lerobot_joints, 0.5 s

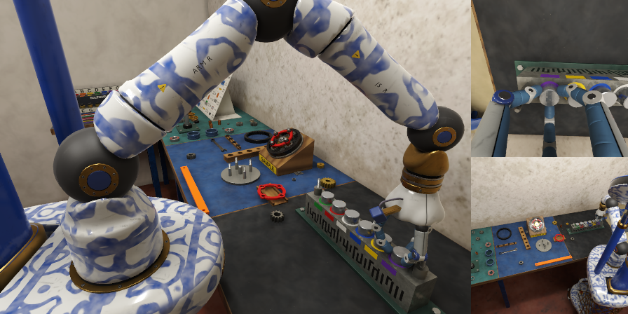R joints -24 48 -27 89 26 50 -95, 579 46 103, 0 -1 -100, 14 99 -1, 28, tips 0 -22 146, 18 11 146, -20 11 146. Torso joints 578. Base. Camera 262 -371 509, 0 91 -41, 100 -2 -4
{"j1.pos": -23.6, "j2.pos": 47.8, "j3.pos": -27.1, "j4.pos": 89.2, "j5.pos": 25.7, "j6.pos": 49.5, "j7.pos": -94.7, "grip.pos": 20, "thumb_x.pos": 0.0, "thumb_y.pos": -21.8, "thumb_z.pos": 145.7, "index_x.pos": 18.1, "index_y.pos": 11.0, "index_z.pos": 145.8, "middle_x.pos": -19.7, "middle_y.pos": 11.4, "middle_z.pos": 145.8, "t1.pos": 577.7, "forward.pos": 0.0, "left.pos": 0.0, "turn_left.pos": 0.0}

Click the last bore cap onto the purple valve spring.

{"j1.pos": -23.8, "j2.pos": 47.4, "j3.pos": -27.3, "j4.pos": 89.1, "j5.pos": 25.4, "j6.pos": 50.0, "j7.pos": -94.4, "grip.pos": 10, "thumb_x.pos": 0.0, "thumb_y.pos": -20.6, "thumb_z.pos": 145.0, "index_x.pos": 15.1, "index_y.pos": 9.0, "index_z.pos": 144.5, "middle_x.pos": -16.8, "middle_y.pos": 9.6, "middle_z.pos": 144.6, "t1.pos": 578.1, "forward.pos": 0.1, "left.pos": 0.1, "turn_left.pos": 0.0}
